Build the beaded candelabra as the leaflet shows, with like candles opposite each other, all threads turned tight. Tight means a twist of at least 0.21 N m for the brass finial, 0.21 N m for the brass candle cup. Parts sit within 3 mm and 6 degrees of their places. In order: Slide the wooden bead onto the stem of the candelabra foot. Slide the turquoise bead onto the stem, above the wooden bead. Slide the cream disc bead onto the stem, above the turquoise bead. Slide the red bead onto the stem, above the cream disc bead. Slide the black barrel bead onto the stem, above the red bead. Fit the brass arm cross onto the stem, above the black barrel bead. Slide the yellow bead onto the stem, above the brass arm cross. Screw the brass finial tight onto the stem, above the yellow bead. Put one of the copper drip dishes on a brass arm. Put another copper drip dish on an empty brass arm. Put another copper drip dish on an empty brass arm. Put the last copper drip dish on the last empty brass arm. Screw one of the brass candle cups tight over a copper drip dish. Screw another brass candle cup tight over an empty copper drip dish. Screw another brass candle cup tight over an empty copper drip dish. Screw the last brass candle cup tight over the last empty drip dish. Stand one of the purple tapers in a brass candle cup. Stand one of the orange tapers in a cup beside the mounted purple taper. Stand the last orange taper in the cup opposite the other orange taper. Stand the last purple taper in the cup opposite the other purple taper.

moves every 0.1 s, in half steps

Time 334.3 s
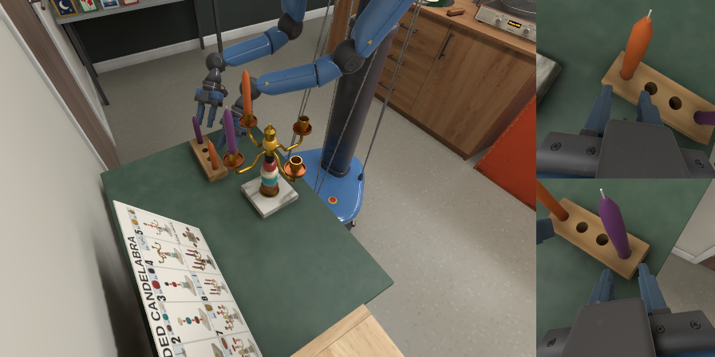C550 R439675462478574437405500532034e521614535 L461675427458574448422500563035e561605459

hold
hold
L493504488
L483508475498500501500
L474512467
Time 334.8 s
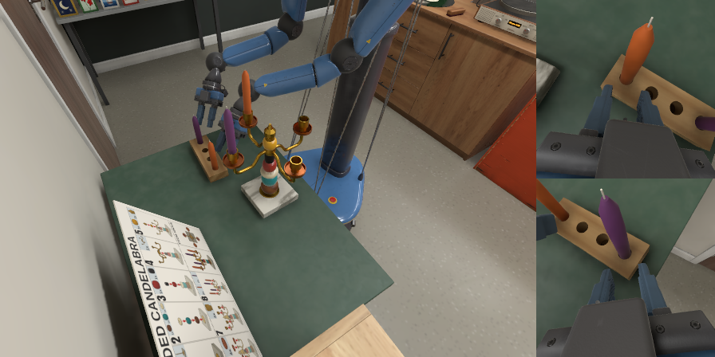C550 R439675462478574437405500532034e521614535 L459676424458574448422500563035e558604458

L470514462
L474510470
L484506480
L493502491
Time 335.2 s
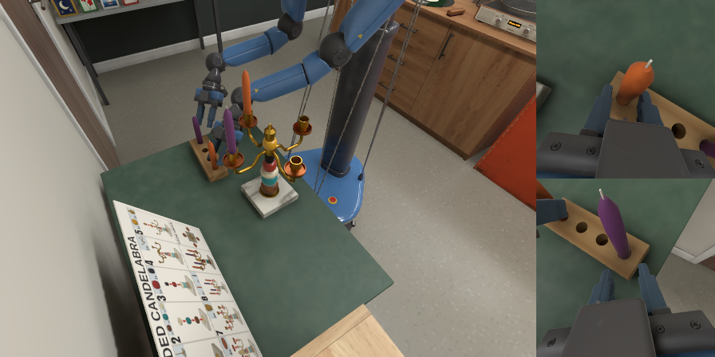C550 R439676462478574437405500532034e521614535 L454679418458574448422500563035e549598455

hold
hold
L502500499500500500480
L500500500
